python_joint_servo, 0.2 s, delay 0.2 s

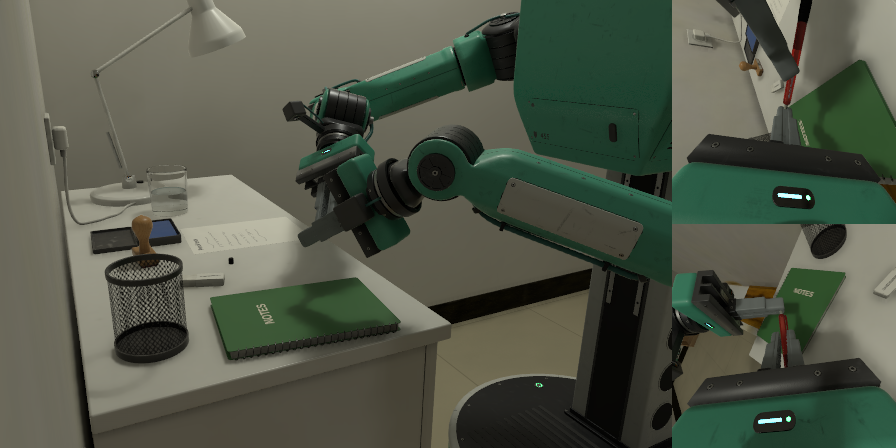R joints 64 34 -73 107 -124 45 50, 629 16 102, 45 67 -59, 53 -73 -43, 10. L joints 50 36 -52 102 -115 49 -96, 676 61 96, 48 -69 -55, -31 45 -84, 0. Torso joints 551. Camera 954 692 329, -43 -85 -30, -90 45 0
right.servo_j([1.120, 0.595, -1.279, 1.870, -2.168, 0.792, 0.868])
right.gripper.move(0.010)
left.servo_j([0.865, 0.624, -0.911, 1.772, -2.007, 0.850, -1.676])
left.gripper.move(0.000)
torso.move(0.551)

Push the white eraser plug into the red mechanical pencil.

right.servo_j([1.113, 0.603, -1.281, 1.883, -2.281, 0.856, 0.948])
right.gripper.move(0.007)
left.servo_j([0.881, 0.666, -0.890, 1.747, -1.910, 0.855, -1.753])
left.gripper.move(0.040)
